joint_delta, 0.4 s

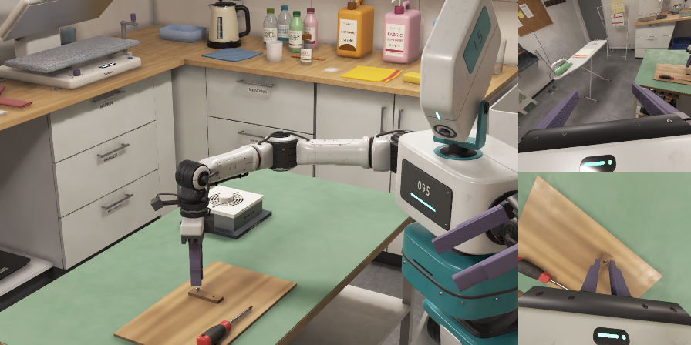R joints 87 34 -81 65 -95 95 53, 585 -260 55, 0 0 -100, -38 -92 -1, 22. L joints 0 82 65 100 -78 94 -11, 402 492 426, 85 -26 -46, -34 -94 -9, 128. Torso joints 335. Base. Camera 1040 1417 993, -32 -88 -36, -94 35 -1

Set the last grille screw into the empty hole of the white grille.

R483501495501493481500500 B500500500
